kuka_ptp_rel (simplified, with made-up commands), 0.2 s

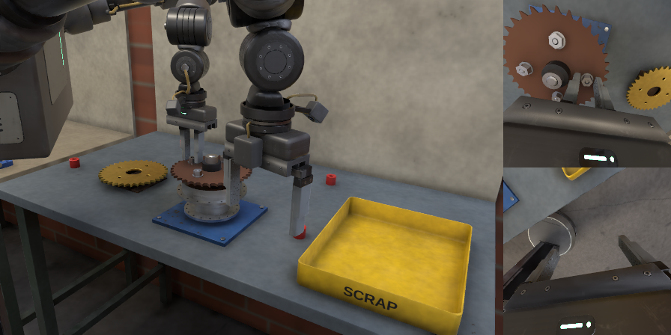R joints 114 48 -114 130 -76 9 140, 417 -309 207, 0 0 -100, 50 -87 0, 110. L joints 105 12 -113 128 -65 0 65, 383 106 144, 0 0 -100, -67 74 0, 26. Torso joints 755. Base. Camera 246 -795 471, 28 89 -36, 96 -29 3

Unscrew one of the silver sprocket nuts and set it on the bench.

R: PTP_REL {A1 0.01, A2 -0.03, A3 0.00, A4 -0.06, A5 -0.01, A6 0.04, A7 -0.03}
L: PTP_REL {A1 0.03, A2 -0.13, A3 -0.13, A4 -0.24, A5 0.11, A6 0.15, A7 -24.01}
